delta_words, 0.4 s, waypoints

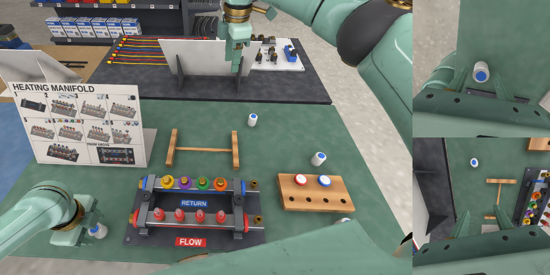R 77 311 526, 0 100 1, 21 1 -98, 53. L -320 582 118, -1 100 -1, 4 1 100, 58. Base. Camera 631, 0 79 61, 100 0 0

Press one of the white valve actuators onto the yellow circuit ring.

R right 1 L down 17 cw 1 close 40 B500500500
